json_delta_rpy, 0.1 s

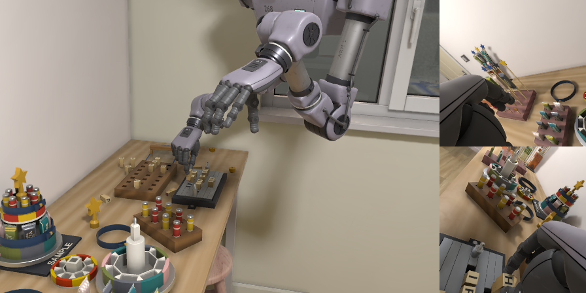R 235 -229 87, 3 2 -100, 91 41 4, 4, tips 14 33 124, 21 58 126, 5 45 63, -12 43 55, -28 40 51. L 439 260 394, 17 0 -99, -99 0 -17, 96, tips 15 12 123, 26 -105 124, 5 -106 125, -16 -106 122, -40 -102 103. Base. Camera 905 868 620, -55 -76 -33, -82 57 5

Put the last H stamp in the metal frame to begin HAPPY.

{"right": {"position": {"x": 0.1, "y": -0.4, "z": -3.2}, "grip": 0.00}}
